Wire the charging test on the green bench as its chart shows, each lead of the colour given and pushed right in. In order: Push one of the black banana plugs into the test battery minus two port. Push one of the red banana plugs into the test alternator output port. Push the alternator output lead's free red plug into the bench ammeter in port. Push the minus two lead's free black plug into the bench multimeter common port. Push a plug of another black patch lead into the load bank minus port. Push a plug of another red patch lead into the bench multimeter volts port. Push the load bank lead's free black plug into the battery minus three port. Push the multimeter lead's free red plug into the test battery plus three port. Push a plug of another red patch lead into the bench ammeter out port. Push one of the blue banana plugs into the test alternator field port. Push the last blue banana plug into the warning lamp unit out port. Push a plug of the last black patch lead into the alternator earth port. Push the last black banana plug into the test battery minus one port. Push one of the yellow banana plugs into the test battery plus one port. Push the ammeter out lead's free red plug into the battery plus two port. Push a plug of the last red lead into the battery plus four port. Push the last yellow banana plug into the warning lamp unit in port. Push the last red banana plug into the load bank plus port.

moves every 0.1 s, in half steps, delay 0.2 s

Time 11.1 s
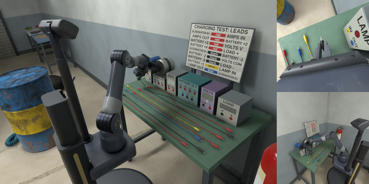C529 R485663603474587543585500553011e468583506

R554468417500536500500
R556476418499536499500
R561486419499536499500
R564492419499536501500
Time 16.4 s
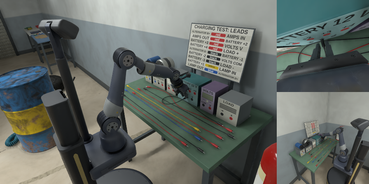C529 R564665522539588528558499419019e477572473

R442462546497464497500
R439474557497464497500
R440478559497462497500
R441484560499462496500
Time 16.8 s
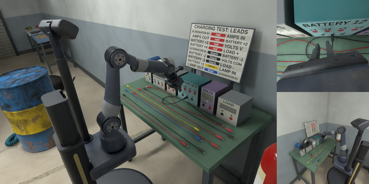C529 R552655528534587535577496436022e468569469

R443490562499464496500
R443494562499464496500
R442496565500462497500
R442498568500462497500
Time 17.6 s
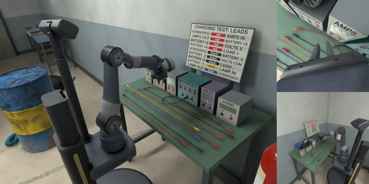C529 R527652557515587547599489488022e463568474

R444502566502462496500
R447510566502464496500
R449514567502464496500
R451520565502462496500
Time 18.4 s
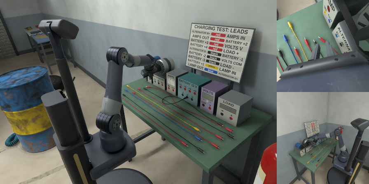C529 R504658586492586551589483543022e467574490

R496532504501482499500
R499518499
hold
hold
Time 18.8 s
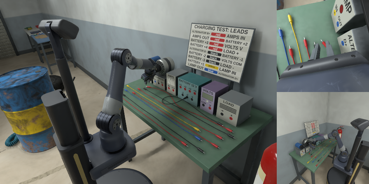C529 R502667589485585550580480557022e471578497

hold
hold
hold
R499496496
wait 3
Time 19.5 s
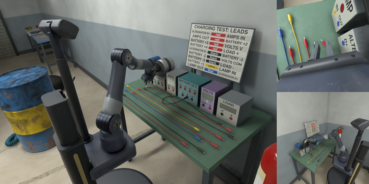C529 R502667589485585550580480557022e471578497

R503506500501494501500
R504514502501490504500
R504526504500486508500
R504534507501486510500
R505536506501490507500
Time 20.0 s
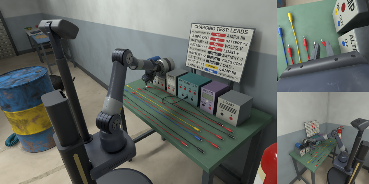C529 R503668589482585550578481560022e472580498

R504530502
R501518499
R501508499
R500502497
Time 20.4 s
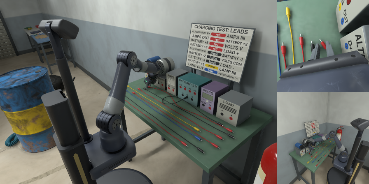C529 R503675591474584548574485566022e477585503

hold
hold
R500502497499500499478
hold
hold
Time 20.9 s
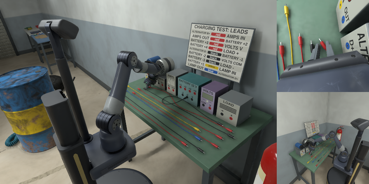C529 R504677591474583549574485565022e478585503

hold
R499498499
R497484497
R496466496500502500500
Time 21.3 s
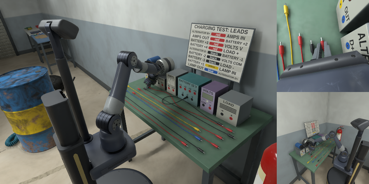C529 R504677591474584548574485566011e478585503

R496454493501514501500
R496454493500528503500
R499458490497534503500
R502464487497536503500
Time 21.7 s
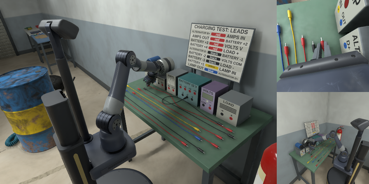C529 R503671590476584549577485562011e475582500

R507468483500536503500
R513470478500536503500
R514472474500538503500
R513474475500538503500
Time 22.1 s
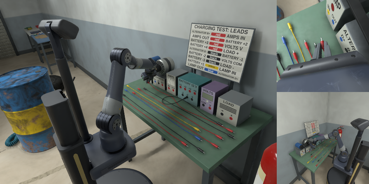C529 R504663588488584553591488539011e470577494

R514474477500536503500
R517476477498536504500
R516482475498536504500
R517488477500536503500
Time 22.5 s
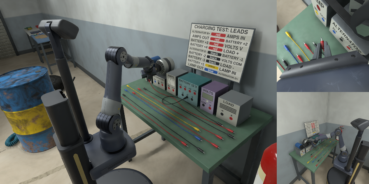C529 R506658584500584554598490516011e465573487

R518494478501536501500
R520500477500536503500
R520506477500536503500
R520512477501538504500
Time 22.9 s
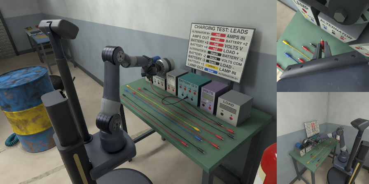C529 R510655579513584552599492488011e462571483

R521516479503538503500
R523518477501536501500
R522520480500536503500
R522522483501536504500
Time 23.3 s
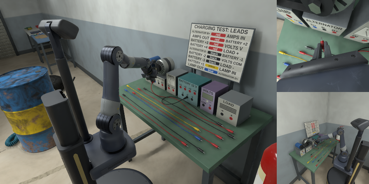C529 R515658574526584547590495458011e461570483

R520522490503534503500
R517522498501532501500
R515524505501532501500
R514522506503530500500
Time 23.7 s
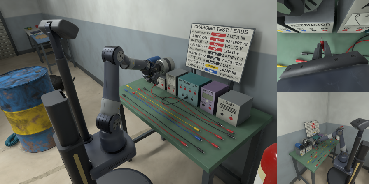C529 R520663571536585539576498435011e462571485

R511516506503522500500
R508512503501516501500
R503506500501510501500
hold
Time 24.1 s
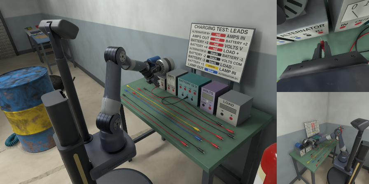C529 R523667572542585532562499422011e464574491

R500498497
hold
hold
hold
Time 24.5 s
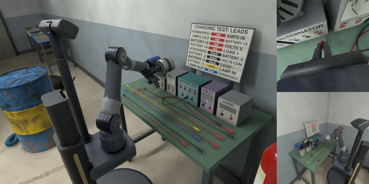C529 R524668572544585531557500418011e464574492

hold
R505498503
R514500509499500501500
R518500511
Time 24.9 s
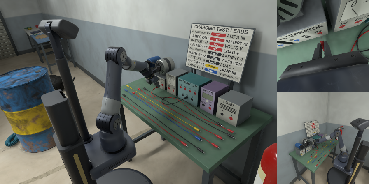C529 R524668572544585531557500418011e464574492

R518498511
R516496509
R516498509
R521498511
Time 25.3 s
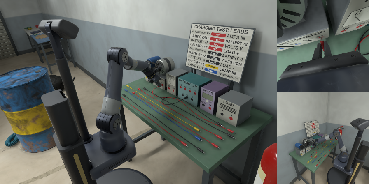C529 R527668575543585530557500418011e466576494

R519498512
R518498511
hold
hold
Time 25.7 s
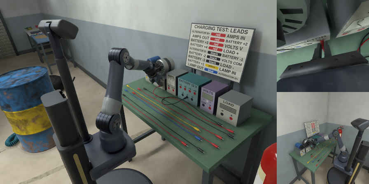C529 R529668577542586529557499418011e468577496

R504498502501500499500
R500498500500500500510
R499500499500500500508
hold
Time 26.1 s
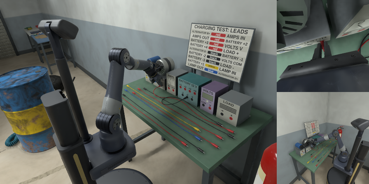C529 R529668577542586529557499418011e468577496

hold
R497494497
R493482493
R487468485
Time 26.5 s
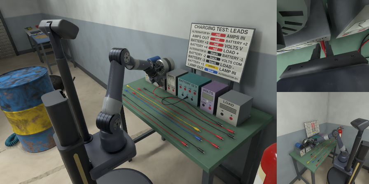C529 R529669577542586528557499418019e468577497

R486450467500508500500
R493440447500516500503
R517452426500520500500
R542470409500522500500
